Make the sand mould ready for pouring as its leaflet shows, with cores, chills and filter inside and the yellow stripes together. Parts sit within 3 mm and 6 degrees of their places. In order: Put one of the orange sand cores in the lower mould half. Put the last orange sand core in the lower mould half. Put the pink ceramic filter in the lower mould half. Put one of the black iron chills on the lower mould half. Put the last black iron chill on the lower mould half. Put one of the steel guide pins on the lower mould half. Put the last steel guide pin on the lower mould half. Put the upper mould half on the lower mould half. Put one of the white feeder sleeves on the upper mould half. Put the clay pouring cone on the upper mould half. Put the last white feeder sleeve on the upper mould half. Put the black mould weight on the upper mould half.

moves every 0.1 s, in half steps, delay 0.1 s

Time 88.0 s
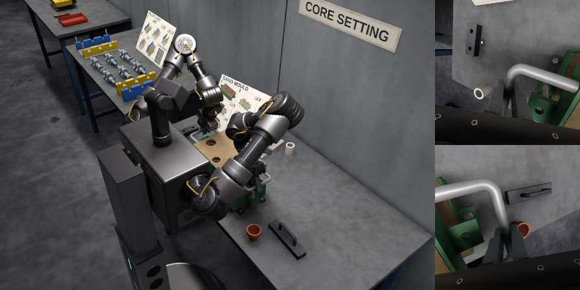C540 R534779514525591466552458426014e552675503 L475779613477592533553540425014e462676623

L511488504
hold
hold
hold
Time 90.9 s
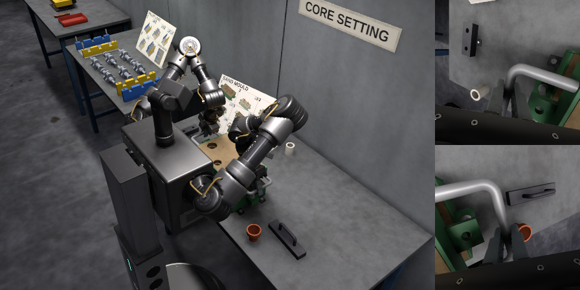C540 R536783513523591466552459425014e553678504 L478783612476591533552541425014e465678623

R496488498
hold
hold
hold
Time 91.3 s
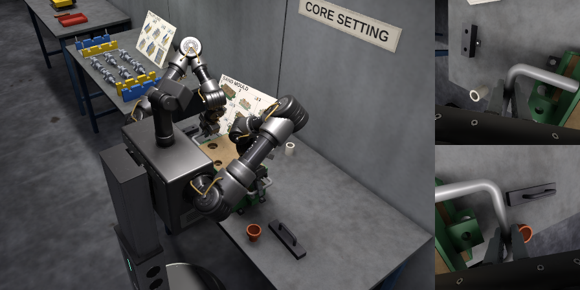C540 R537783513523591466552459425014e553678504 L478783612477591533552541425014e465679623

hold
R496490498 L501490494
R496494498 L501494494
R497498500 L498498494
R497500500 L498500494
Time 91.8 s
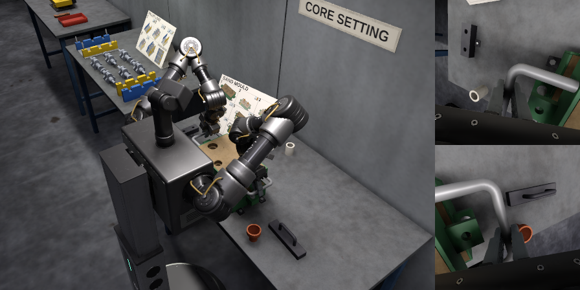C540 R537784512523591466552459425014e554679504 L479784612477591533552541425014e466679623

R496500498 L498500494
R496500498 L499500496
R494500499 L498498494
R494500499 L498500494
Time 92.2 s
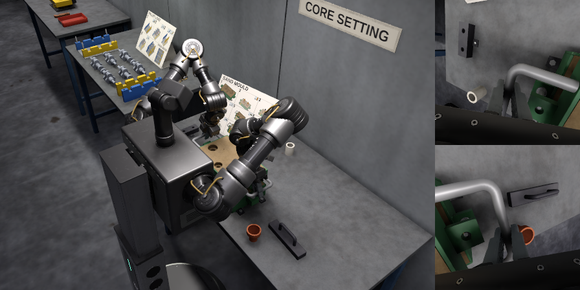C540 R537786513523591466552459425014e554681506 L479786612477591533552541425014e467681624

R494500499 L498500494
R496500498 L498500494
R496500498 L499498496
R496500498 L498500494
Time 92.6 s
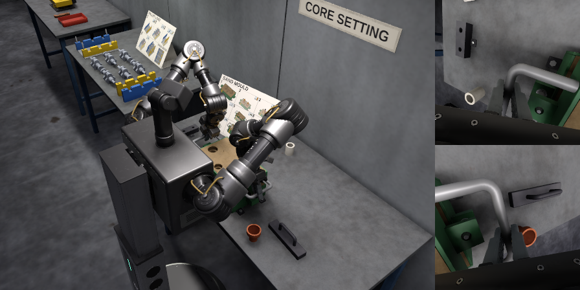C540 R537789513523591466552459425014e555683507 L479789612477591533552541425014e468683624

R494500499 L498500494
R494500499 L496500495
R494500499 L499498496
R496500498 L499500496
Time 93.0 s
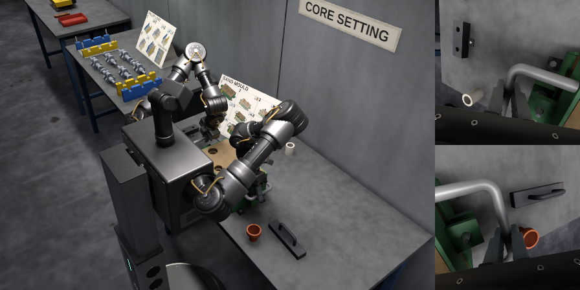C540 R537791513523591466552459425014e555685508 L479791612477591533552541425014e470686625

R496500498 L498500494
R496502498 L498500494
R496500498 L498498494
R496500498 L499500496e508506494
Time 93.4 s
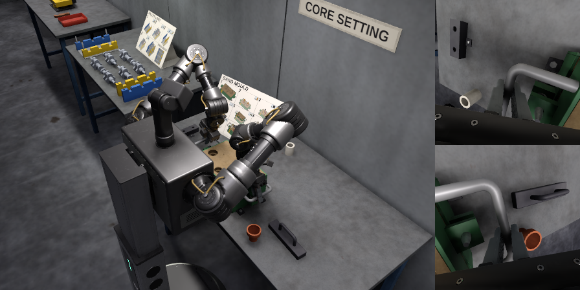C540 R537794513523591466552459425014e556688509 L478794612477591533552541425014e471688625

R496500498 L498500494e506506495
R494500499 L498500494e508508494
R494500499 L496498495e505504496
R494500499 L499498496e505504496
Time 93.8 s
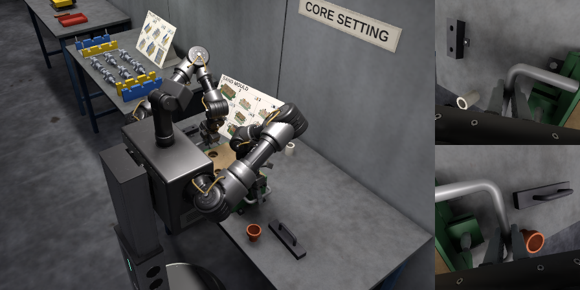C540 R537796512523591466552459425014e556690510 L479796612476591533552541425014e472690625

R496500498 L499500496e505504496
R496500498 L499500496e505504496
R496500498 L498500494e507504492
R496502498 Le505506496
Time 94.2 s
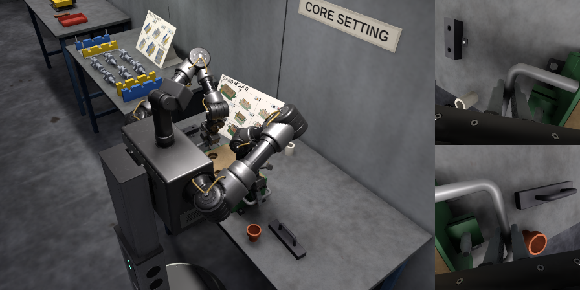C540 R537798512523591466552459425014e556692511 L479798612476591533552541425014e473692625

R497488500 L499488496500500500500
hold
hold
hold
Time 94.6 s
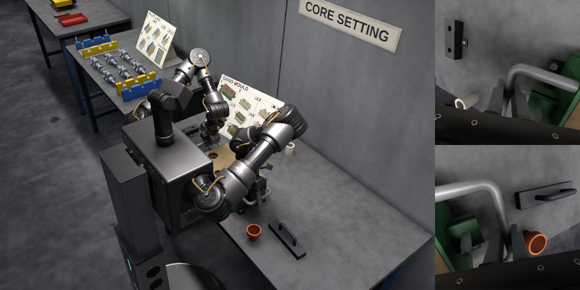C540 R537798513523591466552459425014e556692511 L479798612476591534552541425014e473692625

hold
hold
R496490498500500500514 L498490494500500500514
R496502495 L496502495
hold
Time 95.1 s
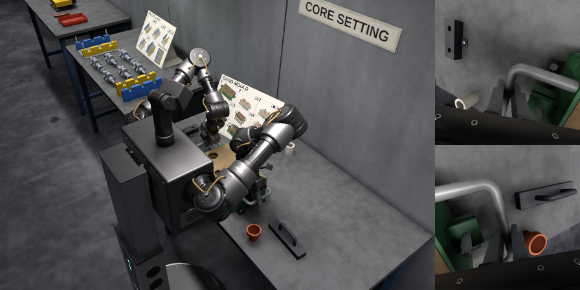C540 R537798513523591466552459425018e556692511 L479798612476591534552541425014e473692625

hold
R501502502
R500496503 L500496500
R493474511 L504474492
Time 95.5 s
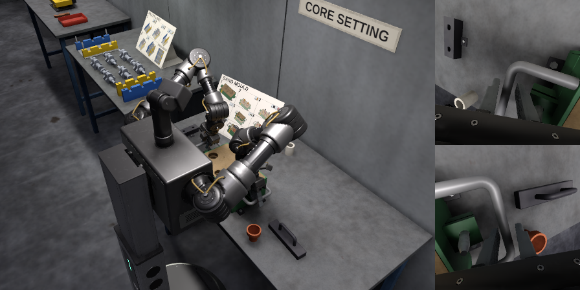C540 R537799512523591466552459425028e556692511 L478798612476591534552541425028e474693625

R487446516503500500500 L511448481499502498500
R492422512509500505500 L518428478498510497500
R506416498517500512540 L523426484495518497500
R539440472525500519540 L535436493491530495500e463442491
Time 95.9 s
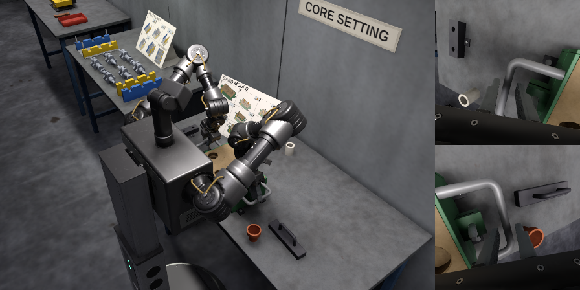C540 R535791515523592468553461425028e555685508 L480791609478592533550540423028e472686623

R567476446530500522540 L550452496488536494540e465458497
R585510430531500524537 L567466501488540494500
R586528429532500521500e586546293 L580478501489540496500
R572532440526500517500 L584492500488540497500
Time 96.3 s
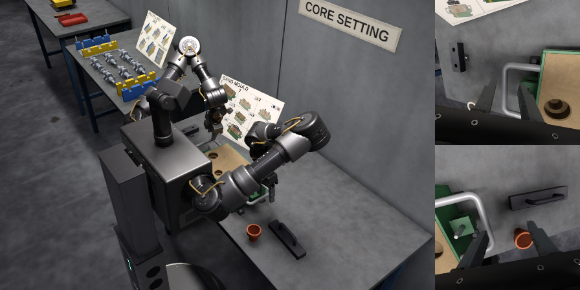C540 R545784507510598485557482420074e570681477 L489781608488594531534533412043e465678623

R554526455521502514500 L581506499486540496500
R529516475 L578518502485540497500
R511506491504500502500 L578524505485540497500
L578530502486540498500
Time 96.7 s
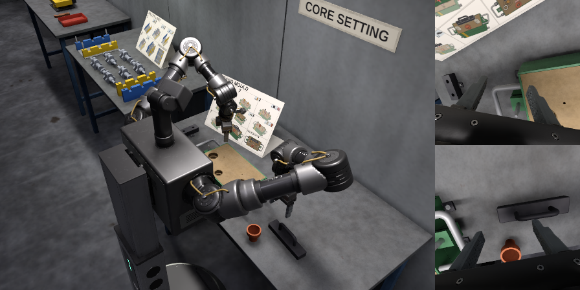C540 R556789497500600500557500418082e579690449 L504781608497597524510524404068e466680624

L575534501487540500500
L563532499490534500500
L550524499492526499500
L527514499494514499500
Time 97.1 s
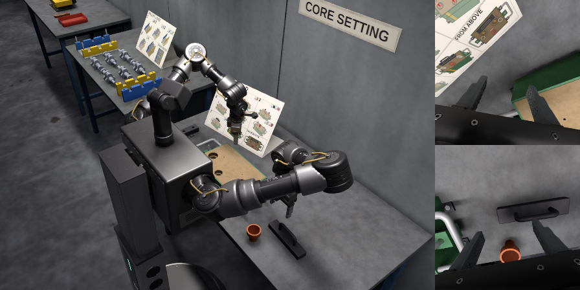C540 R557789497500600500557500418082e579690449 L518787609502599516485516402068e472687624

L510506500
hold
hold
hold
